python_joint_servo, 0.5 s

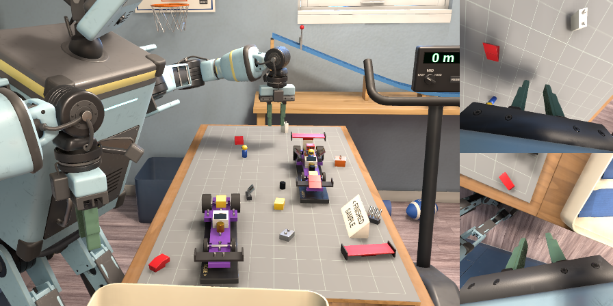R joints 125 70 -85 137 104 -98 10, 333 -283 143, 0 0 -100, 85 -53 0, 38. L joints 138 109 -102 103 -94 103 115, 283 632 89, 0 -2 -100, 86 51 -1, 30. Torso joints 436. Base. Camera 857 -782 528, -44 83 -34, 89 46 -1
right.servo_j([2.174, 1.216, -1.477, 2.392, 1.820, -1.711, 0.182])
right.gripper.move(0.038)
left.servo_j([2.406, 1.895, -1.784, 1.795, -1.642, 1.790, 2.014])
left.gripper.move(0.030)
torso.move(0.436)
base.move(0.000, 0.000, 0.000)

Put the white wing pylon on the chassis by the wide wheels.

right.servo_j([2.173, 1.216, -1.477, 2.392, 1.819, -1.711, 0.182])
left.servo_j([2.370, 1.801, -1.760, 1.278, -1.711, 1.724, 1.956])
